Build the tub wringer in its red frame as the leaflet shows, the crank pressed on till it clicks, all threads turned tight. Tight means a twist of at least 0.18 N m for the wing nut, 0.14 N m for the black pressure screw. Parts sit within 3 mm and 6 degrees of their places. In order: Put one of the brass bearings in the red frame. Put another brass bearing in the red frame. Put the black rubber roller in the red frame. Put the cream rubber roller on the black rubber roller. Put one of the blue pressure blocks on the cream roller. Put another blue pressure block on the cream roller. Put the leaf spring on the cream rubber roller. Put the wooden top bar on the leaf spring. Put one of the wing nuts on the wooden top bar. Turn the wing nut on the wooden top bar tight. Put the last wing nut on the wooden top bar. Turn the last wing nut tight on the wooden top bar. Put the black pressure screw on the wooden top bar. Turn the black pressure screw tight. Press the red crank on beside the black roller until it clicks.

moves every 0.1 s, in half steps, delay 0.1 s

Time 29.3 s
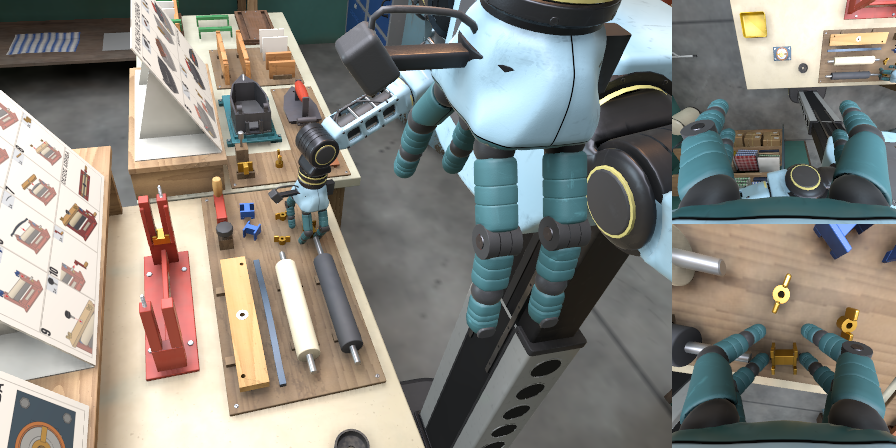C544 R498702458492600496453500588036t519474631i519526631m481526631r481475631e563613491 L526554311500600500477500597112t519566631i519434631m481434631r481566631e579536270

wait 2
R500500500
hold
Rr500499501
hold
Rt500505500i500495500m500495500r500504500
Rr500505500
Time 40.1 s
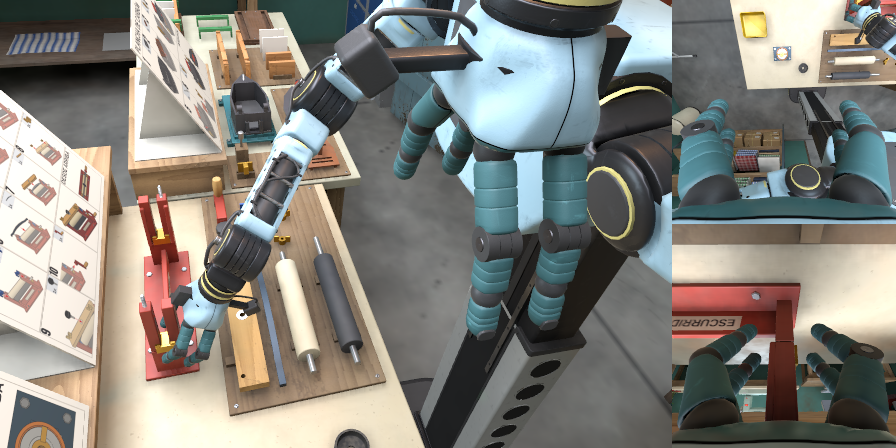C544 R449690375449585485528500404055t519464631i519536631m481535631r481465631e505617450 L526554311500600500477500597112t519566631i519434631m481434631r481566631e579537270

R503496502
R508488503
R517480507
R532466511
R549456518500502500500
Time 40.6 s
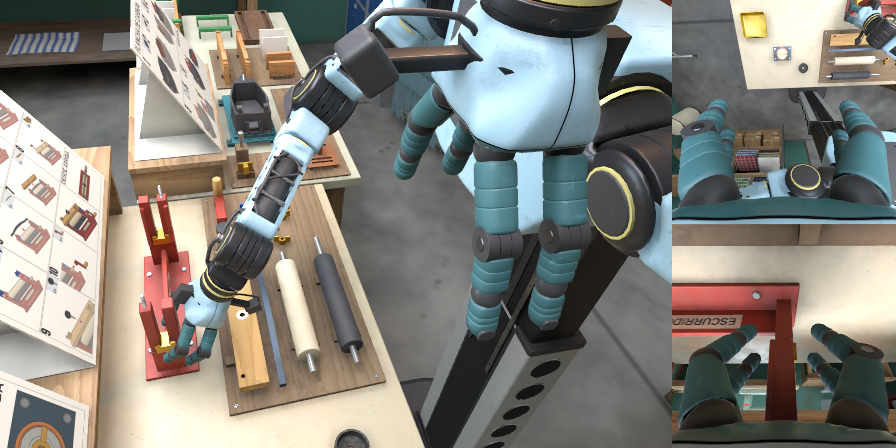C544 R451688375449585485528500404055t519464631i519536631m481536631r481464631e505617453 L526554311500600500477500597112t519566631i519434631m481434631r481566631e579537270

R565448523496508495500
R579446531491520488500e515504551
R595452543484540478500e528510553
R604460554478560469500e542514554
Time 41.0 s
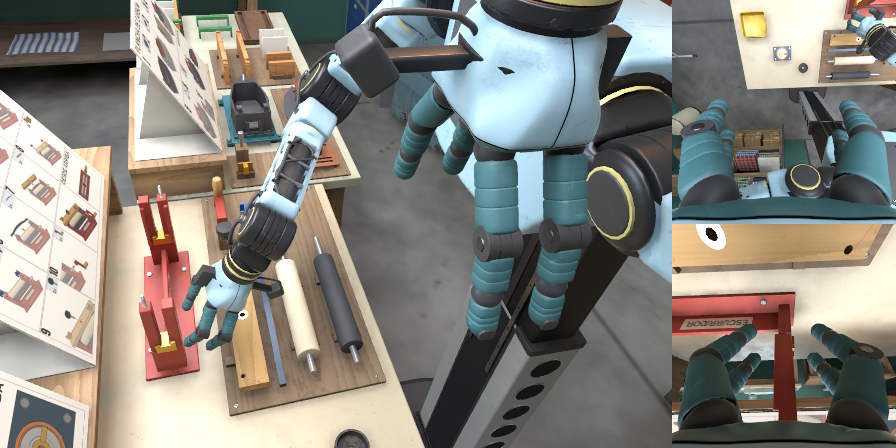C544 R463679379452586486521495402055t519464631i519536631m481536631r481464631e508618462 L526554311500600500477500597112t519566631i519434631m481434631r481566631e579537270

R613470566476576462500
R617478574475584459500
R620488580478588459500
R618496582482590460500
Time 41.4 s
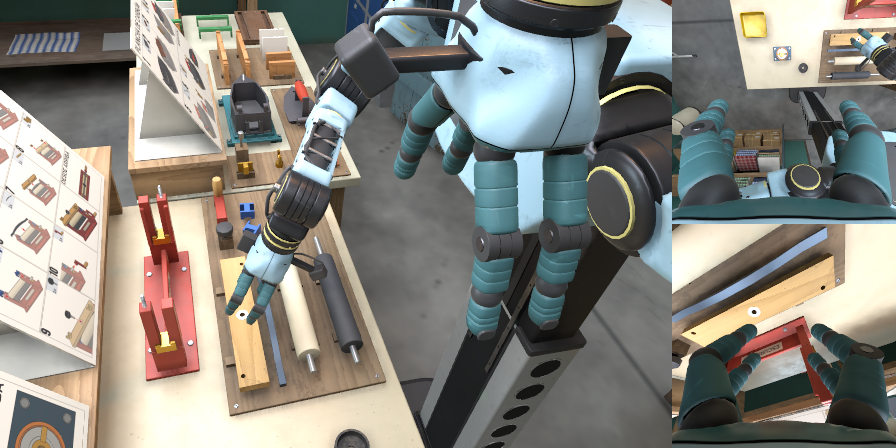C544 R480674389464593489481482403055t519464631i519536631m481536631r481464631e516620469 L526554311500600500477500597112t519566631i519434631m481434631r481566631e579537270

R617504584488592462500
R616516583493592462500
R608530577498590466500
R593546569501582468500
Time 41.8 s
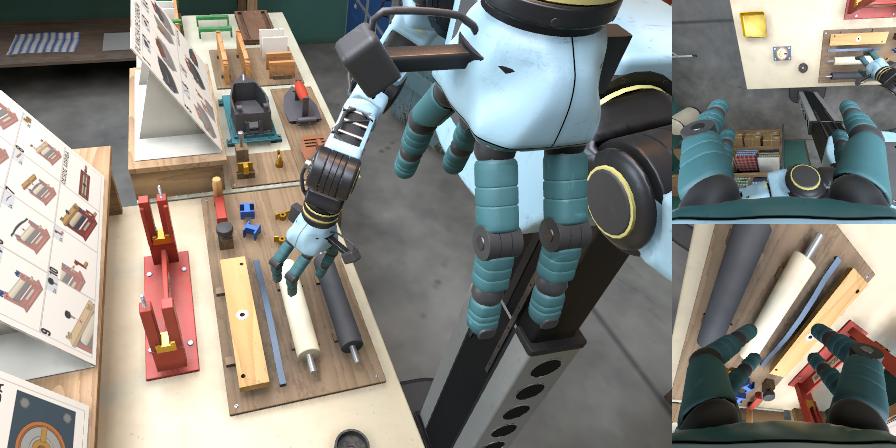C544 R501674403483598495431484430055t519464631i519536631m481536631r481464631e531622479 L526554311500600500477500597112t519566631i519434631m481434631r481566631e579536270

R569558551503568475500
R543562532504552481500
R523554517503532490500
R508540509502516494500
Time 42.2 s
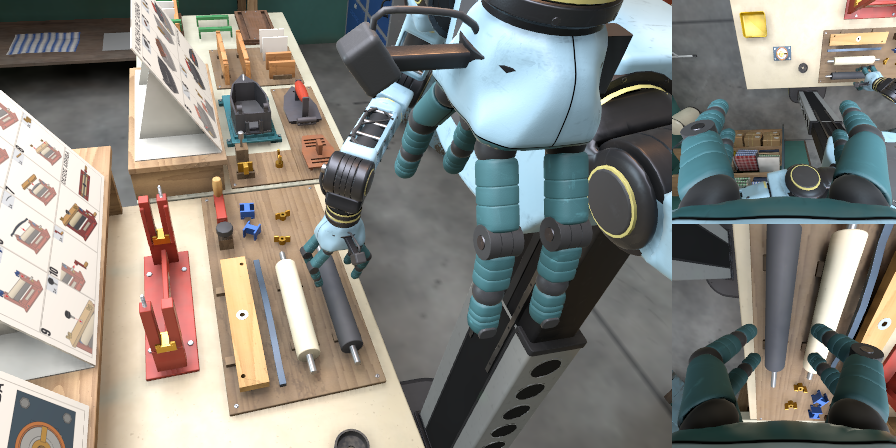C544 R515685413499600500405499469055t519464631i519536631m481536631r481464631e544622483 L527554311500600500477500597112t519566631i519434631m481434631r481566631e579536270

R503522502
hold
R502502501
hold
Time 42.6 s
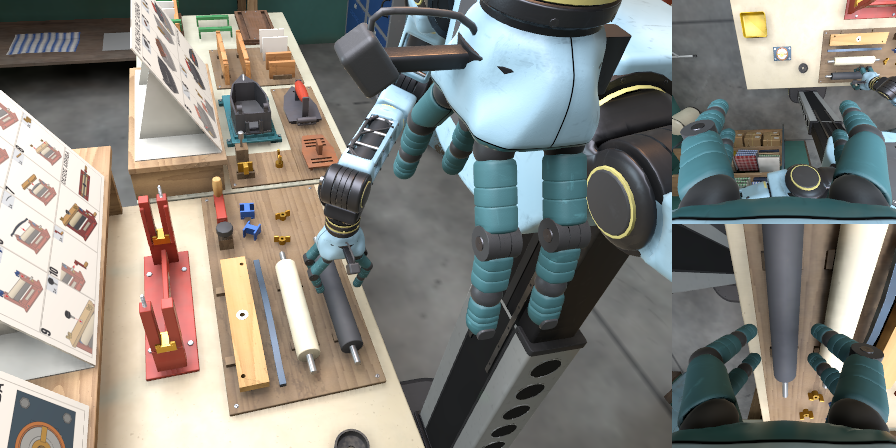C544 R515689413500600500404500473055t519464631i519536631m481536631r481464631e545622482 L526554311500600500477500597112t519566631i519434631m481434631r481566631e579536270

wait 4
R500500500
hold
hold
hold
R502508501
R502518501
R502532501499500502500
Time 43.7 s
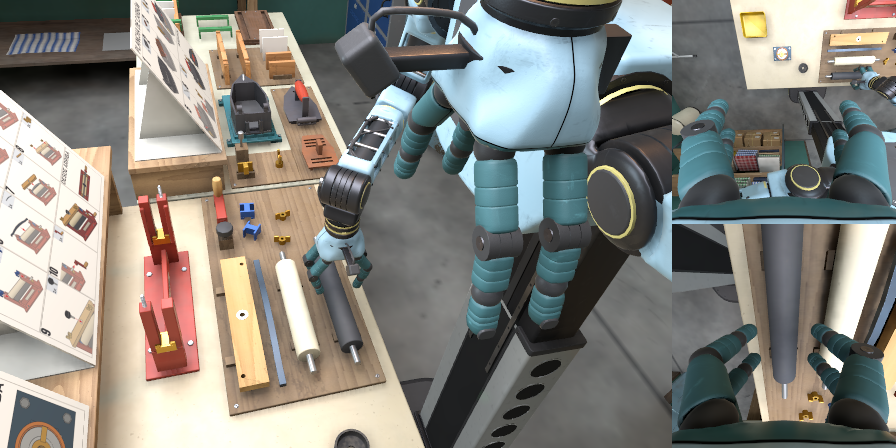C544 R515690413500600500404500473055t519464631i519536631m481536631r481464631e545622482 L526554311500600500477500597112t519566631i519434631m481434631r481566631e579536270

R502542501
R502544501
R502540501
R500530503
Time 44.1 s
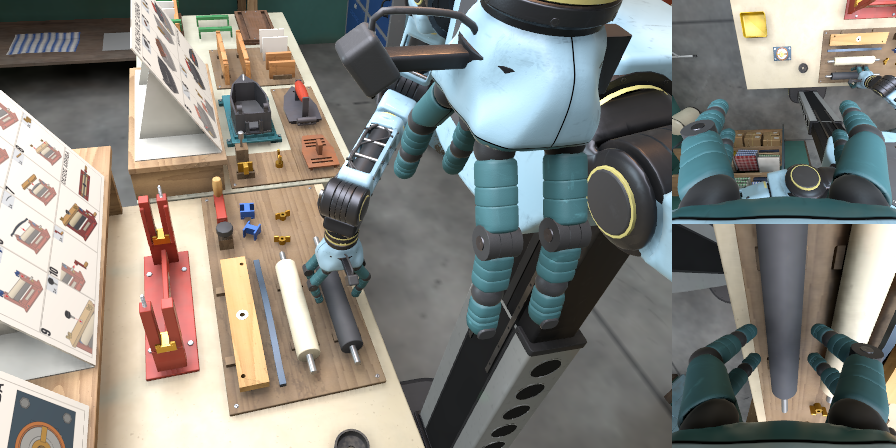C544 R515698413500600500404500473055t519464631i519536631m481536631r481464631e545623480 L526554311500600500477500597112t519566631i519434631m481434631r481566631e579536270

R500520503
hold
hold
hold
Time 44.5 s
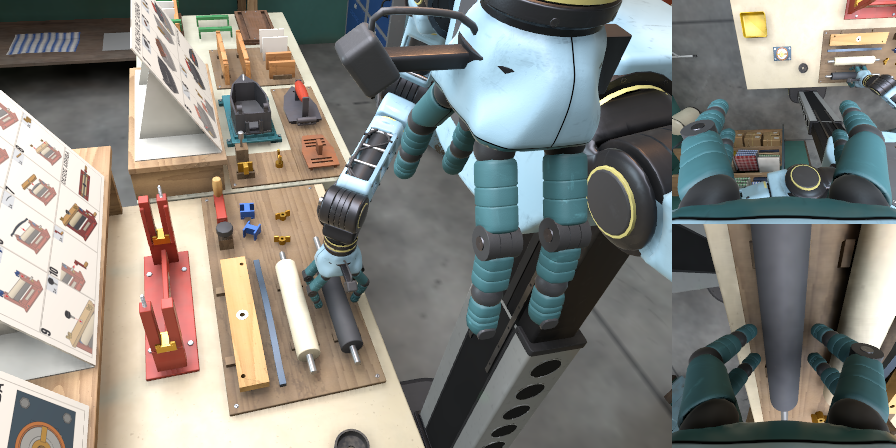C544 R515700413500600500404500473055t519464631i519536631m481536631r481464631e546623480 L526554311500600500477500597112t519566631i519434631m481434631r481566631e579536270

Rt500506500i500494500m500494500r500506500
Rt500512500i500488500m500488500r500512500
Ri500488500m500488500r500512500
Rt500505499i500493499m500493499r500508499
R502500501t500516494i500476492m500476492r500524492
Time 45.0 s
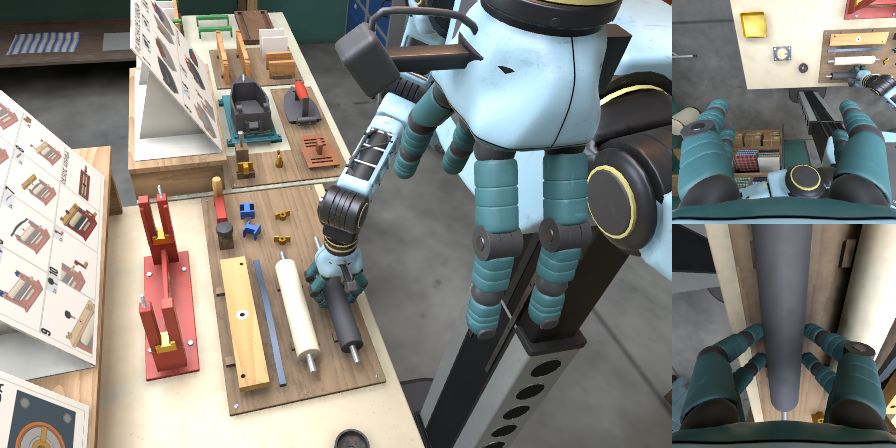C544 R515700413500600500404500473039t519473632i519527631m481527631r481472631e546623480 L526554311500600500477500597112t519566631i519434631m481434631r481566631e579536270

Rt500530486i500458478m500457477r500543477
R502498501t500537480i500449466m500449465r500551465
R500490500t500535481
R499478502t500534482r500549466e491496508
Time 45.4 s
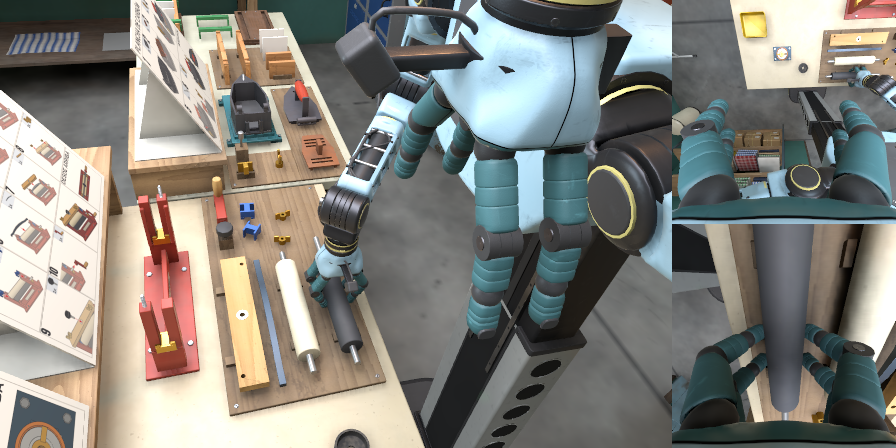C544 R515700413500600500404500473034t519475630i519526631m481526631r481475630e546623480 L526554311500600500477500597112t519566631i519434631m481434631r481566631e579536270

R497458500i500450466
R493438500i500450465r500548467
R474416498
R452404497
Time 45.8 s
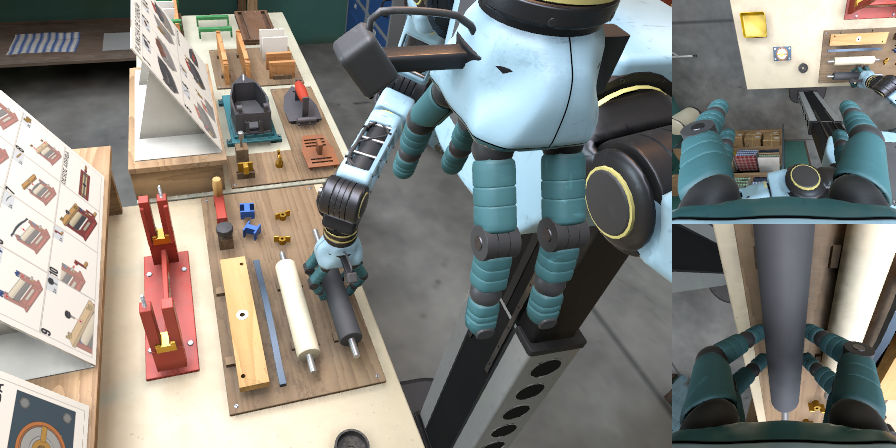C544 R513691413500600500404500473034t519476630i519526630m481526631r481475630e544622482 L526554311500600500477500597112t519566631i519434631m481434631r481566631e579536270

R426398495
R408398494
R392402492
R382408492
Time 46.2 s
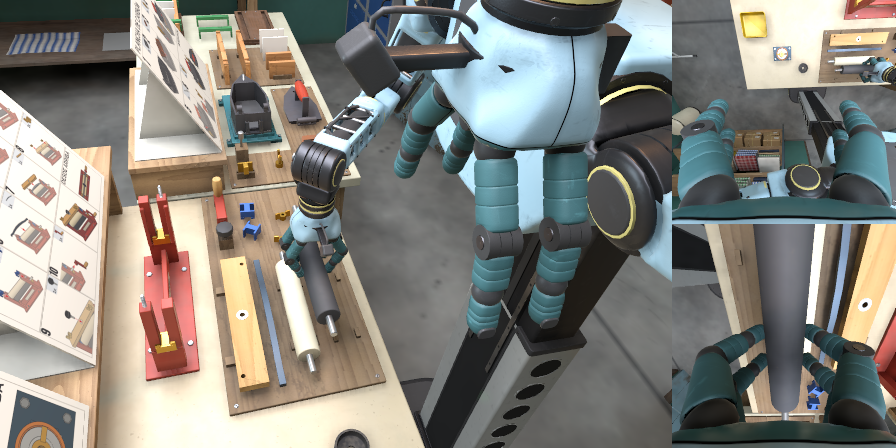C544 R501676412500600500404500473034t519476630i519526630m481526631r481475630e538622481 L526554311500600500477500597112t519566631i519434631m481434631r481566631e579536270

R376414490
R373418491
R368424490
R367430492
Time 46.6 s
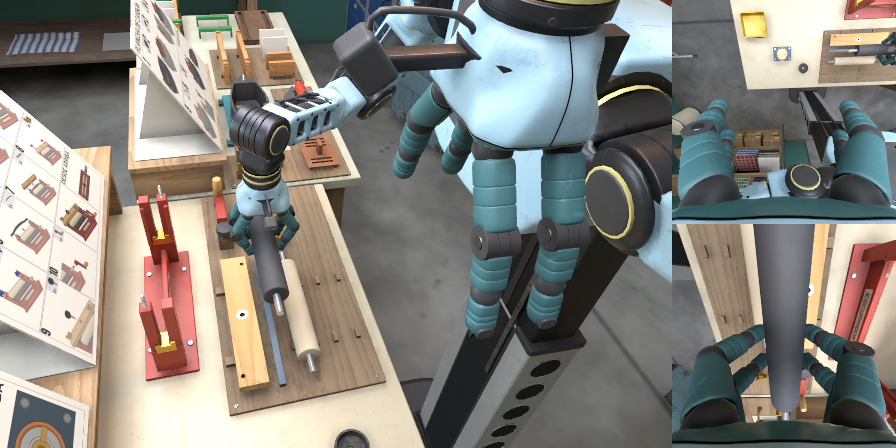C544 R476660410500600500404500473034t519476630i519526630m481526631r481475630e520621471 L526554311500600500477500597112t519566631i519434631m481434631r481566631e579536270

R366436490
R364442489
R367452489
R373464491499500502500
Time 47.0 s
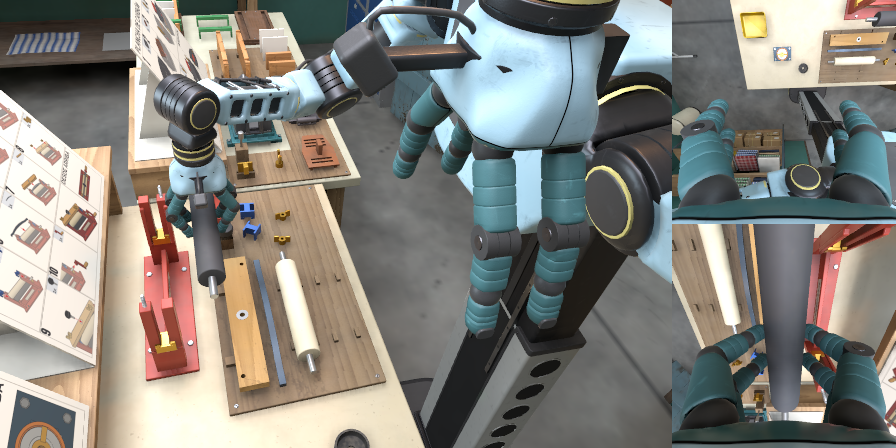C544 R452651408501600500404501473034t519476630i519526631m481526631r481475630e504615461 L526554311500600500477500597112t519566631i519434631m481434631r481566631e579537270

R396484493
R424504496
R457516498
R480520500
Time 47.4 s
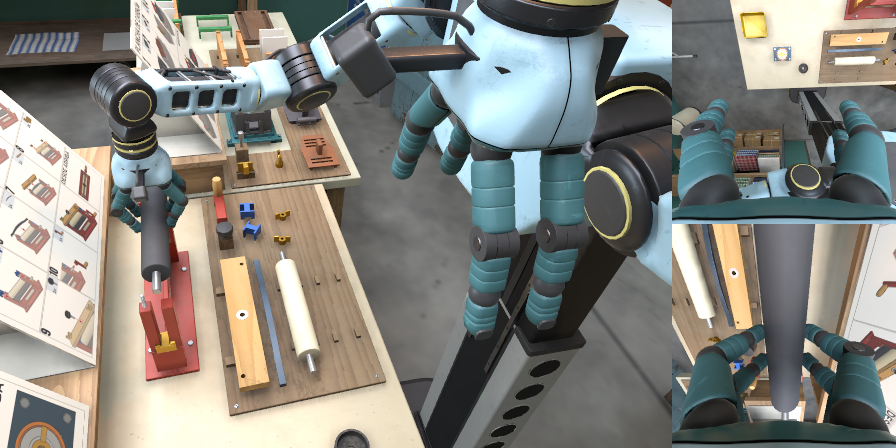C544 R436651407501600500404501473034t519476630i519526631m481526631r481476630e495608454 L526554311500600500477500597112t519566631i519434631m481434631r481566631e579537270

R495514504
R500508503
Rt500533484m500449464
hold
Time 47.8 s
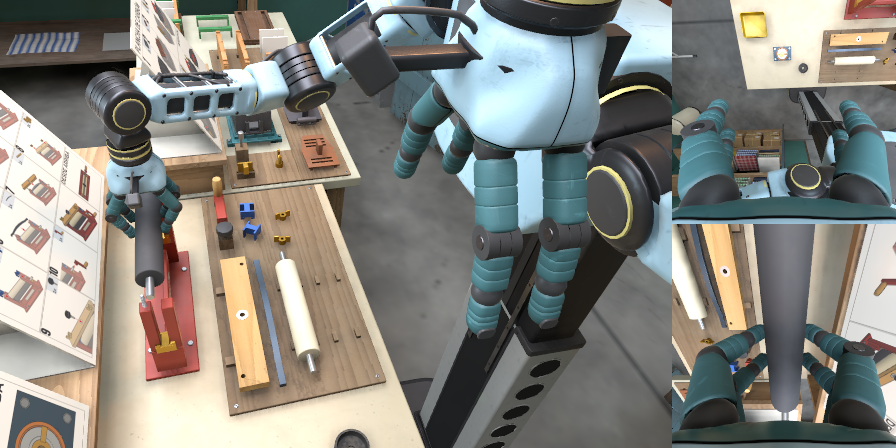C544 R435653407500600500404500473034t519476630i519526631m481526631r481475630e496608453 L526554311500600500477500597112t519566631i519434631m481434631r481566631e579537270

R503496502
hold
hold
hold
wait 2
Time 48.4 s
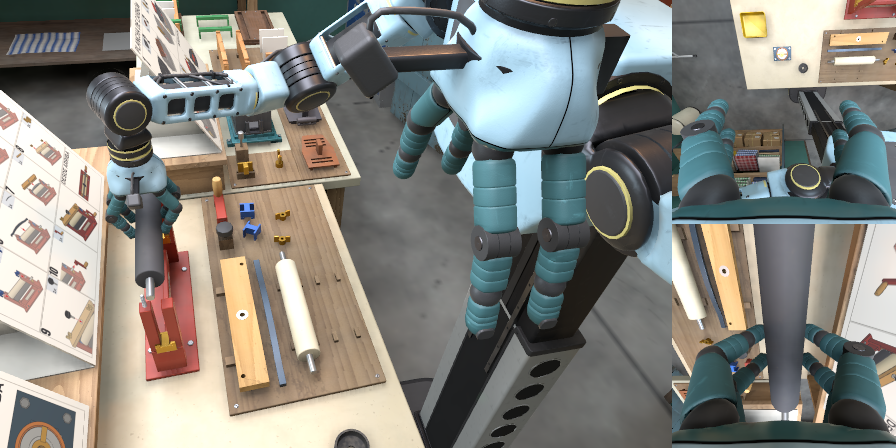C544 R435653407500600500404500473034t519476630i519526630m481526631r481475630e496608453 L526554311500600500477500597112t519566631i519434631m481434631r481566631e579537270

R503494502
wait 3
R504502501
R506512502
R506528502
R505540504
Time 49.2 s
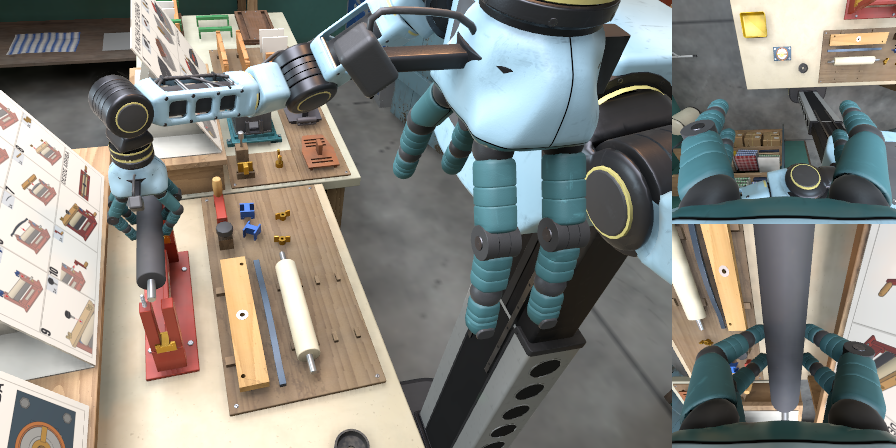C544 R436656407500600500404500473034t519476630i519526631m481526631r481475630e496609454 L526554311500600500477500597112t519566631i519434631m481434631r481566631e579537270

R503550502
R503554502
R503562502
R503566502
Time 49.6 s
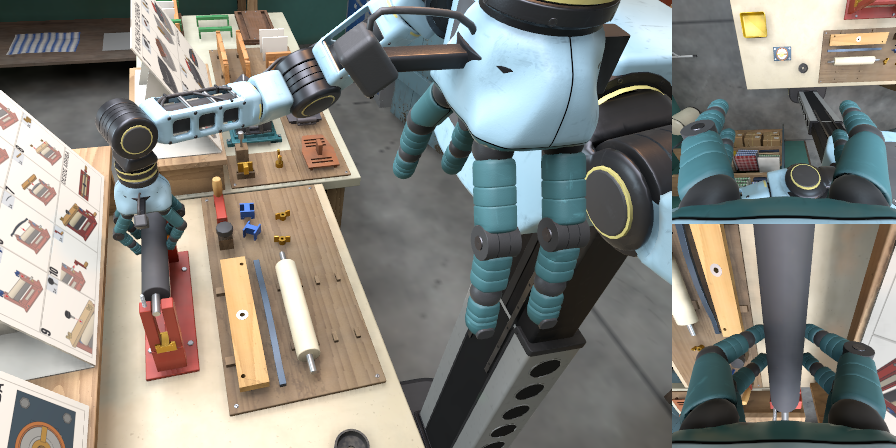C544 R436664407500600500404500473034t519476630i519526631m481526631r481476630e498610453 L526554311500600500477500597112t519566631i519434631m481434631r481566631e579537270

R504570501
R504570501
R504562501
R503550502
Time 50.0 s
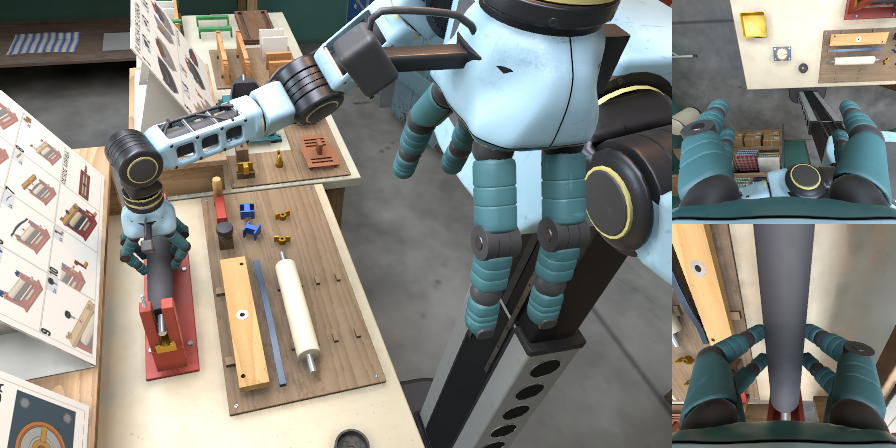C544 R436677407500600500404501473034t519476630i519526631m481526631r481476630e499612450 L526554311500600500477500597112t519566631i519434631m481434631r481566631e579537270

R503534502
R503520502
R503508502
hold
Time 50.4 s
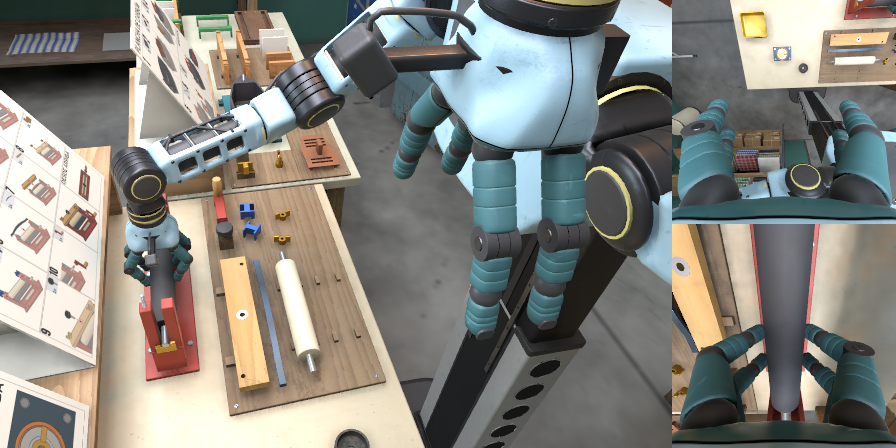C544 R436684407500600500404500473034t519476630i519526631m481526631r481476630e499612447 L526554311500600500477500597112t519566631i519434631m481434631r481566631e579537270

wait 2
R502498501t500518494i500470487m500469487r500528488
Rt500499500i500499500m500499500r500499500
Rt500498500i500502500m500502500r500498500
Rt500496500i500504500m500504500r500496500
Rt500492500i500508500m500508500r500492500
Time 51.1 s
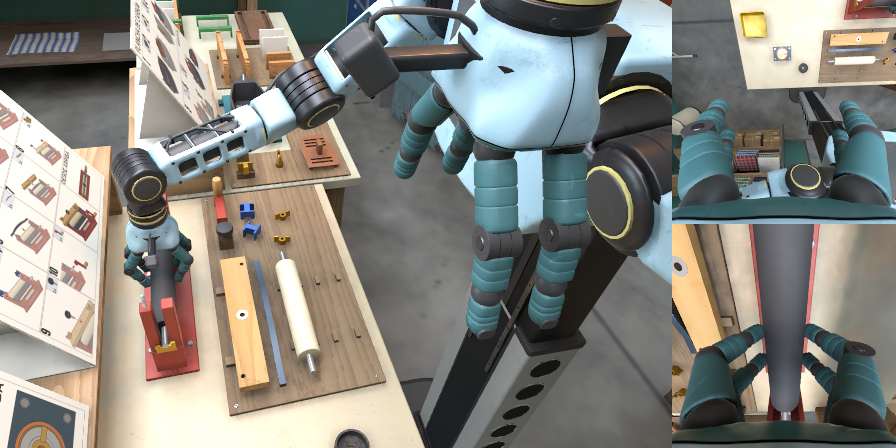C544 R436684407500600500404500473039t519473630i519528631m481528631r481473630e499612447 L526554311500600500477500597112t519566631i519434631m481434631r481566631e579537270

Rt500490501i500509500m500509500r500490500
Rt500493501i500506500m500506500r500493501
Rt500497501
hold
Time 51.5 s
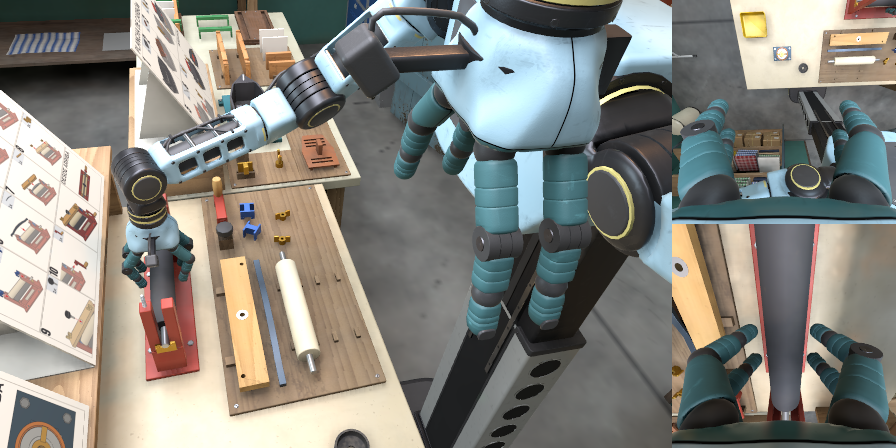C544 R436684407500600500404500473056t519464631i519536631m481536631r481464631e499612447 L526554311500600500477500597112t519566631i519434631m481434631r481566631e579537270

hold
R503498502
R503494502
R503488502
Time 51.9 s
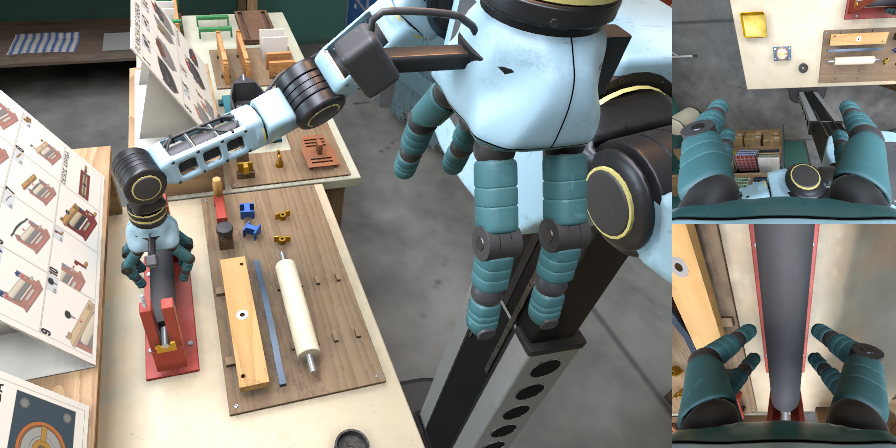C544 R436684407500600500404500473056t519464631i519536631m481536631r481464631e499612447 L526554311500600500477500597112t519566631i519434631m481434631r481566631e579537270

R502478501
R503466502
R508454503
R526448505499500502500
